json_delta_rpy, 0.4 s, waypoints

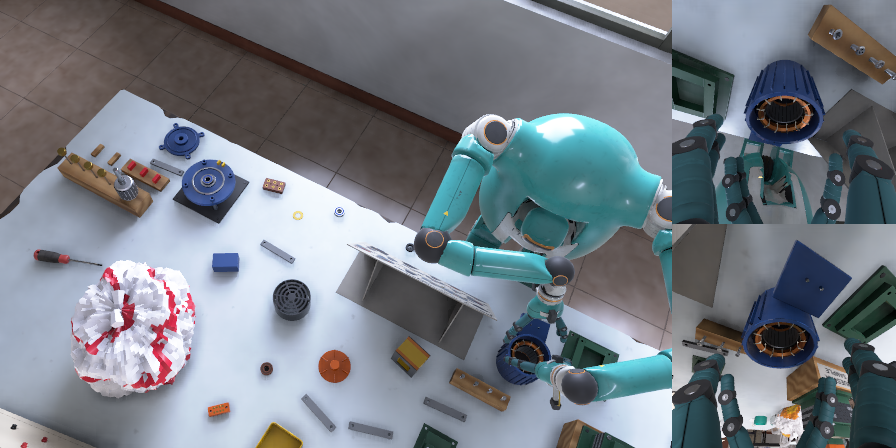R 378 101 158, 36 22 -91, -54 84 -1, 126, tips 0 -75 145, 12 74 147, -12 74 147. L 441 129 155, -39 -17 -91, 39 -92 1, 126, tips 0 75 146, 12 -74 147, -12 -74 147. Base. Camera 990 -231 1529, -42 -18 -89, -46 88 4

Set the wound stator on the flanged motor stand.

{"right": {"position": {"x": 7.0, "y": 4.4, "z": -6.0}, "rotation": {"roll": 0.1, "pitch": -0.2, "yaw": 0.1}, "thumb": {"thumb_x": 0.0, "thumb_y": 0.8, "thumb_z": 0.7}, "index": {"index_x": 0.0, "index_y": -0.1, "index_z": 0.1}, "middle": {"middle_x": 0.0, "middle_y": -0.1, "middle_z": 0.1}}, "left": {"position": {"x": -0.2, "y": -0.1, "z": 0.1}, "thumb": {"thumb_x": 0.0, "thumb_y": -0.3, "thumb_z": 0.2}, "index": {"index_x": 0.0, "index_y": 0.1, "index_z": 0.1}, "middle": {"middle_x": 0.0, "middle_y": 0.3, "middle_z": 0.1}}, "base": {"forward": 0.0, "left": -0.2, "turn_left": 0.0}}
